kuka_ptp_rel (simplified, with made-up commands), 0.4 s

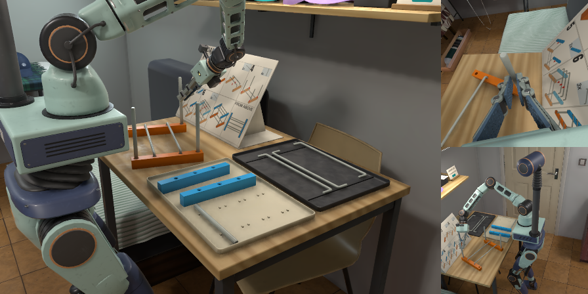R joints 17 63 46 94 13 40 -107, 481 335 138, -22 71 -66, 95 30 0, 11. Torso joints 397. Base. Camera -189 -873 498, 52 77 -37, 83 -56 0

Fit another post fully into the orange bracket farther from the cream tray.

PTP_REL {A1 -0.24, A2 0.43, A3 -0.29, A4 -0.19, A5 -0.24, A6 -0.19, A7 -0.02}
GRIP(0.0)
